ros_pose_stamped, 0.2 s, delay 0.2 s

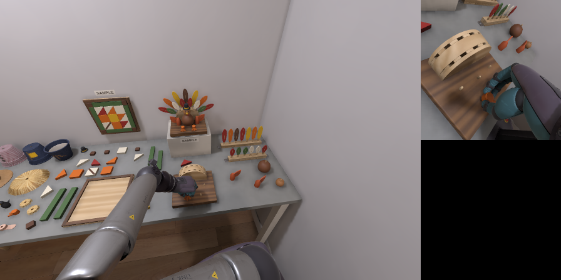R 411 97 59, 0 -2 -100, 18 -98 2, 11, tips 16 33 124, 24 59 125, 6 60 125, -10 42 56, -22 42 51. Base. Head -20 40. Camera 21 127 680, 72 -26 -64, -34 -94 0
pose: {position: {x: 0.4109, y: 0.0966, z: 0.0587}, orientation: {x: 0.996, y: 0.090, z: -0.001, w: 0.011}}
gripper: {position: 0.0111}
thumb: {thumb_x: 0.0161, thumb_y: 0.0331, thumb_z: 0.1241}
index: {index_x: 0.0239, index_y: 0.0587, index_z: 0.1252}
middle: {middle_x: 0.0063, middle_y: 0.0597, middle_z: 0.1247}
ring: {ring_x: -0.0100, ring_y: 0.0424, ring_z: 0.0562}
little: {little_x: -0.0217, little_y: 0.0416, little_z: 0.0514}
base: {forward: 0.0000, left: 0.0000, turn_left: 0.000}
head: {pan: -0.342, tilt: 0.697}

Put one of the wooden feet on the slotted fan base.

pose: {position: {x: 0.4108, y: 0.0972, z: 0.0520}, orientation: {x: 0.996, y: 0.089, z: -0.002, w: 0.011}}
gripper: {position: 0.0000}
thumb: {thumb_x: 0.0173, thumb_y: 0.0441, thumb_z: 0.1210}
index: {index_x: 0.0227, index_y: 0.0529, index_z: 0.1233}
middle: {middle_x: 0.0060, middle_y: 0.0541, middle_z: 0.1227}
ring: {ring_x: -0.0101, ring_y: 0.0426, ring_z: 0.0558}
little: {little_x: -0.0211, little_y: 0.0407, little_z: 0.0522}
base: {forward: 0.0000, left: 0.0001, turn_left: 0.000}
head: {pan: -0.339, tilt: 0.699}
